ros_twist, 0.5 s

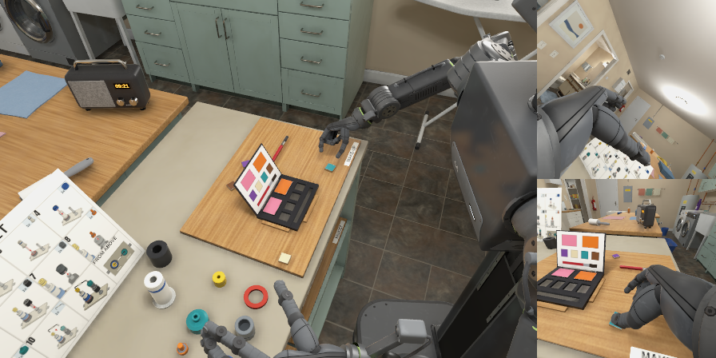R 345 -346 72, 30 57 -77, 88 -47 0, 25, tips 12 13 105, 13 66 106, 5 37 63, -8 33 56, -18 33 50. L 470 307 451, 69 -72 10, -67 -68 -29, 81, tips 13 10 103, 18 -89 104, 3 -89 105, -11 -90 102, -24 -88 86. Base. Camera 403 485 862, 11 -67 -73, -99 -8 -7

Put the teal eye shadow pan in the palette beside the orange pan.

right_twist: {linear: {x: -0.009, y: -0.002, z: -0.026}, angular: {x: 0.00, y: 0.00, z: -0.03}}
right_gripper: {position: 0.025}
right_thumb: {thumb_x: 0.000, thumb_y: 0.000, thumb_z: 0.000}
right_index: {index_x: 0.000, index_y: 0.000, index_z: 0.000}
right_middle: {middle_x: 0.000, middle_y: 0.000, middle_z: 0.000}
right_ring: {ring_x: 0.000, ring_y: 0.000, ring_z: 0.000}
right_little: {little_x: 0.000, little_y: 0.000, little_z: 0.000}
left_twist: {linear: {x: 0.001, y: 0.000, z: 0.000}, angular: {x: 0.00, y: 0.00, z: 0.00}}
left_gripper: {position: 0.081}
left_thumb: {thumb_x: 0.000, thumb_y: 0.000, thumb_z: 0.000}
left_index: {index_x: 0.000, index_y: 0.000, index_z: 0.000}
left_middle: {middle_x: 0.000, middle_y: 0.000, middle_z: 0.000}
left_ring: {ring_x: 0.000, ring_y: 0.000, ring_z: 0.000}
left_little: {little_x: 0.000, little_y: 0.000, little_z: 0.000}
cmd_vel: {linear: {x: 0.000, y: 0.000}, angular: {z: 0.000}}
